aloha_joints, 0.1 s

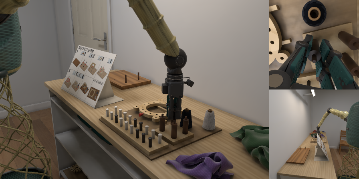R joints 133 52 -16 88 -36 -33 12, 587 -767 83, 1 0 -100, -52 -85 0, 18. Torso joints 766. Base. Camera -97 -1460 521, 55 77 -33, 81 -58 -1
[2.328, 0.908, -0.277, 1.540, -0.634, -0.576, 0.205, 0.16, 0.766, 0.000, 0.000, 0.000]

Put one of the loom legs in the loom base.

[2.368, 0.886, -0.297, 1.555, -0.616, -0.603, 0.219, 0.08, 0.766, 0.000, 0.000, 0.000]
